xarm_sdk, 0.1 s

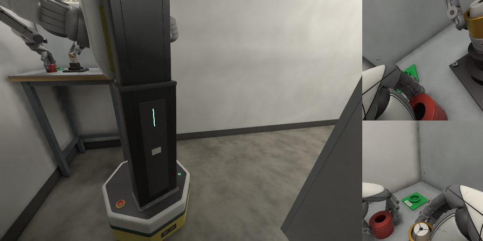R 668 226 989, -8 59 -81, 99 17 2, 34, tips 15 26 134, 26 75 135, 7 77 135, -11 47 60. L 700 371 911, 0 0 -100, -95 31 0, 49, tips 13 -19 134, 26 -83 136, 7 -84 135, -11 -77 131. Base. Camera -693 218 1022, 74 -51 -43, -56 -83 1
right.set_servo_cartesian([667.6, 226.3, 988.6, 178.7, -36.4, 100.4])
right.set_gripper_position(276)
right.move_thumb(14.6, 26.1, 133.7)
right.move_index(26.0, 74.7, 135.0)
right.move_middle(6.8, 77.2, 134.9)
right.move_ring(-10.8, 46.8, 60.4)
left.set_servo_cartesian([699.8, 371.1, 911.3, -179.9, -0.2, -108.1])
left.set_gripper_position(402)
left.move_thumb(13.3, -18.6, 133.9)
left.move_index(26.4, -83.4, 135.6)
left.move_middle(6.6, -84.4, 135.5)
left.move_ring(-11.1, -76.9, 131.5)
base.move(0.0, 0.0, 0.0)

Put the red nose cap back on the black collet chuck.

right.set_servo_cartesian([667.7, 226.6, 986.9, 178.8, -36.2, 100.3])
right.set_gripper_position(283)
right.move_thumb(14.7, 25.8, 133.6)
right.move_index(26.1, 75.3, 134.9)
right.move_middle(6.2, 77.4, 134.8)
right.move_ring(-10.8, 46.9, 60.4)
left.set_servo_cartesian([699.7, 371.1, 910.1, -180.0, -0.3, -108.2])
left.set_gripper_position(282)
left.move_thumb(16.4, -56.7, 121.8)
left.move_index(23.4, -58.8, 130.2)
left.move_middle(6.6, -69.7, 132.0)
left.move_ring(-11.2, -76.8, 131.5)
base.move(0.1, 0.2, 0.0)
